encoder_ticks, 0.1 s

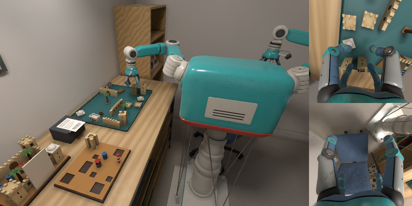R joints 94 75 -59 125 115 -99 -15, 345 -240 260, 0 0 -100, 0 100 0, 126, tips 0 -73 123, 72 0 123, 0 72 123, -72 0 123. L joints 93 25 105 130 87 90 13, 168 560 128, 0 -1 -100, -86 50 0, 57, tips 0 35 123, 35 0 123, 0 -35 123, -35 0 123. Torso joints 371. Base. Camera -759 158 632, 81 22 -54, 27 -96 1
3122,2897,1373,3473,3360,927,1876,126,0,-73,123,72,0,123,0,72,123,-72,0,123,3103,2337,3244,3525,3037,3076,2194,57,0,35,123,35,0,123,0,-35,123,-35,0,123,371,0,0,2048

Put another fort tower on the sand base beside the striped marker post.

3122,2898,1373,3473,3360,927,1876,126,0,-73,123,72,0,123,0,72,123,-72,0,123,3125,2256,3253,3505,3048,3074,2129,57,0,36,123,36,0,123,0,-35,123,-35,0,123,371,0,0,2048
